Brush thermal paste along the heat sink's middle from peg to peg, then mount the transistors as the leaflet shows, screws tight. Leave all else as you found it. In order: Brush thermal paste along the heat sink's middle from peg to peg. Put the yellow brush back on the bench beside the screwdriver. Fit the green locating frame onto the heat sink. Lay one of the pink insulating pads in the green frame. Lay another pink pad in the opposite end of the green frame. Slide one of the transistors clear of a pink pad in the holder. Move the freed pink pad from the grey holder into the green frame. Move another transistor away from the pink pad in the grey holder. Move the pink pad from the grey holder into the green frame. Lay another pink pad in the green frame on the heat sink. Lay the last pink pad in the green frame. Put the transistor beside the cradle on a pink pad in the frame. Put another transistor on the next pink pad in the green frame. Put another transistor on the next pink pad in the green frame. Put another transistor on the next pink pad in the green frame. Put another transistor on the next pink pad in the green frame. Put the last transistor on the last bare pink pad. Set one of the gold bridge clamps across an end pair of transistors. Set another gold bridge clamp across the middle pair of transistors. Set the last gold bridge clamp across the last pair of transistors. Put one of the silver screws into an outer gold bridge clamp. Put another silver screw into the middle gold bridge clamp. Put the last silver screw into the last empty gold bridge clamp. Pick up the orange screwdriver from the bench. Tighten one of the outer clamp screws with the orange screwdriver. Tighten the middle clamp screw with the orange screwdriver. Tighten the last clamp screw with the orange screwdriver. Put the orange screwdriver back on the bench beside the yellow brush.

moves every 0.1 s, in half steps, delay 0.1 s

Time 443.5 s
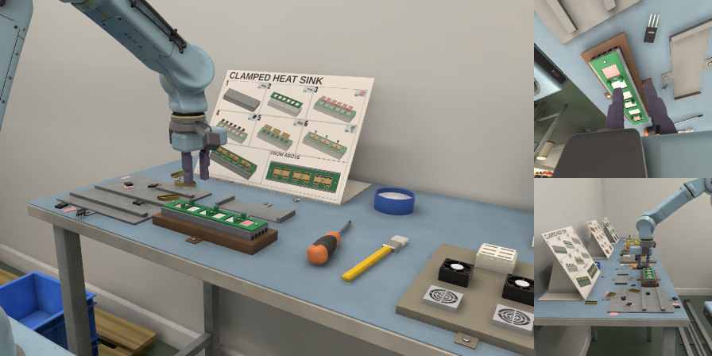C516 R459561464500600500573500569027e416467409

R419500583502516502500
R419500583500518502500
R419502585500518500500
R417500583500516500500
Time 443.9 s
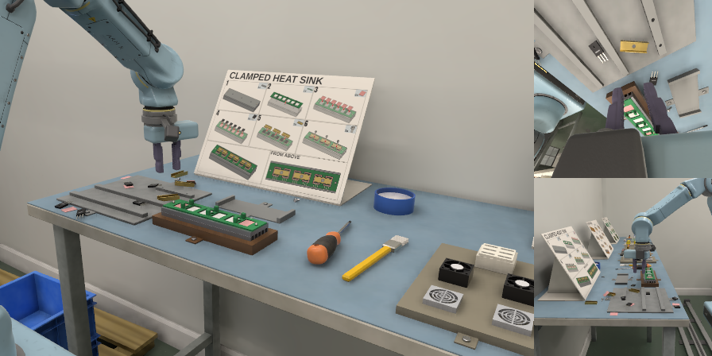C516 R441561483500600500581500559027e412469417

R419500581500516500500
R417500583500516500500
R421502579500516500500
R431512567500514502500e475522552
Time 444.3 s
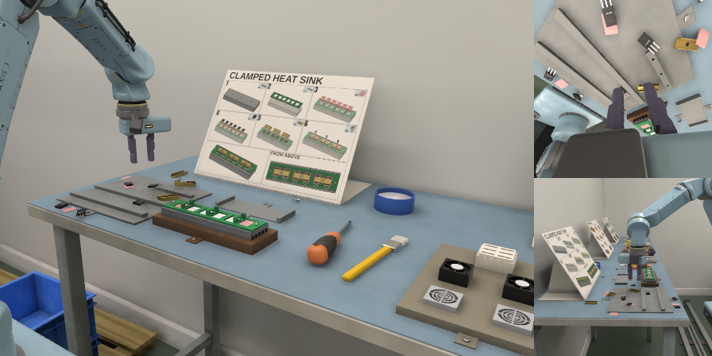C516 R423561501500600499588500548027e408473429

R447524551502510502500
R467536533502506500500
R484544518
R494538508500502500500
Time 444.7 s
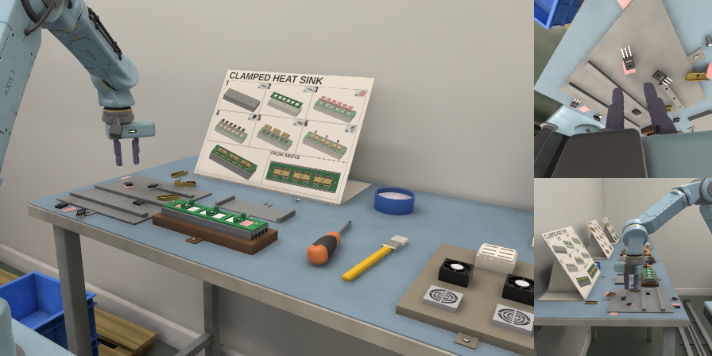C516 R416568509500600500590500544027e406478437

R498524502
R502510500
hold
hold
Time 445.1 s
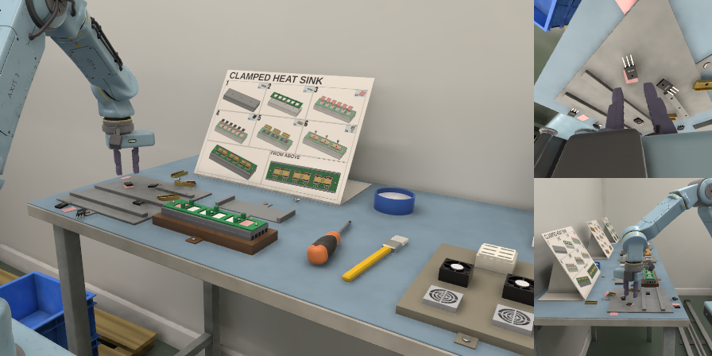C516 R415571509500600500590500543027e406479439

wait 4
R500508500
R500516500
R502526502
R502532502
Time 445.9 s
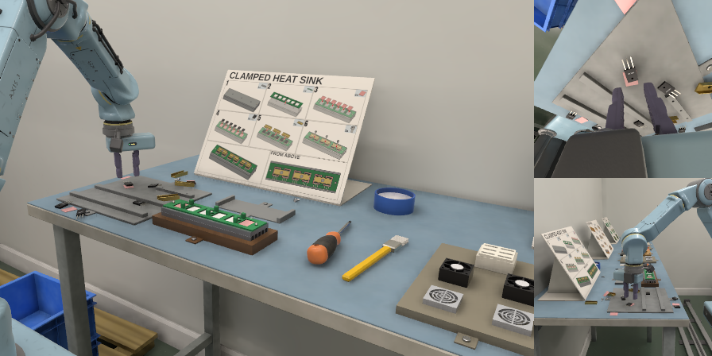C516 R416575509500600500590500543027e406480440

R502528502
R500518500
R500512500
R500508500498500498500
